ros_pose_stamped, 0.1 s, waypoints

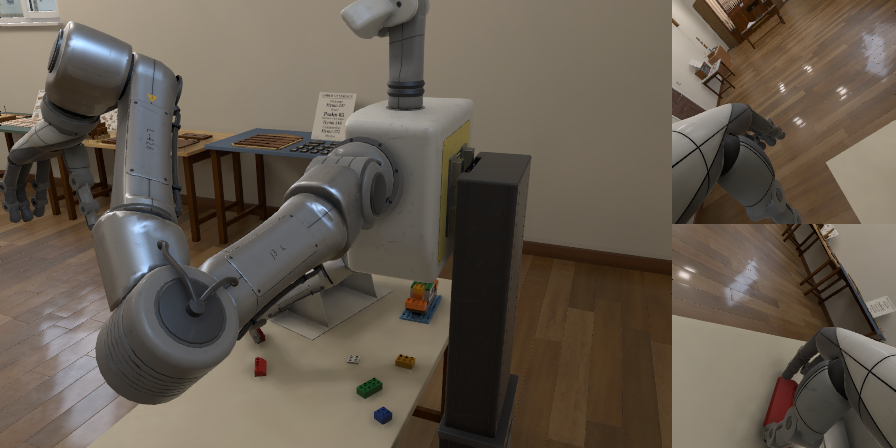R 608 -293 17, -16 -19 -97, 71 -70 2, 38, tips 12 12 134, 16 85 135, 7 47 74, -10 44 66. L 403 451 666, 0 0 -100, -100 0 0, 104, tips 9 10 133, 25 -112 135, 6 -113 135, -11 -113 131. Base. Camera -241 974 917, 38 -86 -34, -92 -40 -2
right_pose: {position: {x: 0.6084, y: -0.2926, z: 0.0165}, orientation: {x: 0.916, y: 0.381, z: -0.113, w: 0.058}}
right_gripper: {position: 0.0381}
right_thumb: {thumb_x: 0.0122, thumb_y: 0.0116, thumb_z: 0.1341}
right_index: {index_x: 0.0162, index_y: 0.0845, index_z: 0.1352}
right_middle: {middle_x: 0.0070, middle_y: 0.0474, middle_z: 0.0737}
right_ring: {ring_x: -0.0105, ring_y: 0.0439, ring_z: 0.0660}
left_pose: {position: {x: 0.4025, y: 0.4506, z: 0.6663}, orientation: {x: 0.707, y: -0.707, z: 0.002, w: 0.000}}
left_gripper: {position: 0.1037}
left_thumb: {thumb_x: 0.0088, thumb_y: 0.0100, thumb_z: 0.1331}
left_index: {index_x: 0.0249, index_y: -0.1124, index_z: 0.1349}
left_middle: {middle_x: 0.0065, middle_y: -0.1126, middle_z: 0.1353}
left_ring: {ring_x: -0.0113, ring_y: -0.1132, ring_z: 0.1313}
base: {forward: 0.0000, left: 0.0000, turn_left: 0.000}

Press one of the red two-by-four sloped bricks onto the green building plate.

right_pose: {position: {x: 0.6082, y: -0.2925, z: 0.0572}, orientation: {x: 0.916, y: 0.382, z: -0.111, w: 0.054}}
right_gripper: {position: 0.0233}
right_thumb: {thumb_x: 0.0142, thumb_y: 0.0435, thumb_z: 0.1280}
right_index: {index_x: 0.0202, index_y: 0.0524, index_z: 0.1272}
right_middle: {middle_x: 0.0070, middle_y: 0.0474, middle_z: 0.0688}
right_ring: {ring_x: -0.0105, ring_y: 0.0452, ring_z: 0.0610}
left_pose: {position: {x: 0.4027, y: 0.4504, z: 0.6662}, orientation: {x: 0.707, y: -0.707, z: 0.002, w: 0.001}}
